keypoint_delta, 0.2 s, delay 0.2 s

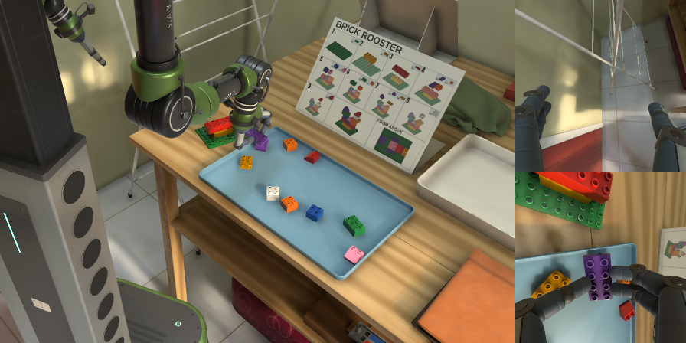R 29 890 1155, 26 86 43, 59 -50 64, 21, tips 0 -19 129, 12 19 131, -12 19 131. L -465 757 1407, 15 74 65, 57 47 -67, 126, tips 0 75 145, 12 -74 147, -12 -74 147. Base. Camera 951, 2 66 75, 100 -4 0

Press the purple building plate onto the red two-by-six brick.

R461480594447514434443550410t500507496i500495498m500494498 L500500500 B500500500
